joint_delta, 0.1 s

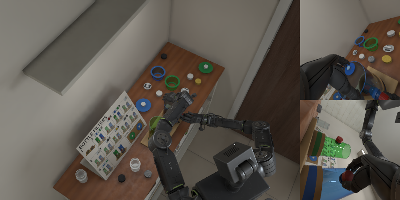R joints 46 44 -78 78 33 54 -27, 575 -107 116, 84 54 0, -41 64 65, 24, tips 12 20 104, 21 55 105, 5 56 105, -8 33 50, -18 34 45. L joints 98 -3 -104 60 68 -72 79, 635 -76 193, 0 0 -100, -99 -16 0, 81, tips 12 10 103, 18 -87 105, 3 -88 105, -11 -85 103, -24 -85 87. Torso joints 706. Base. Camera -113 482 1704, 46 -25 -85, -47 -88 0

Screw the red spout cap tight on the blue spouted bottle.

R407436563486697579623485t503523493i497488497m500487495r500500499l500500499 L500500500500500500500489t500486503i500509502m500503500r500503500l500500500 B500500500
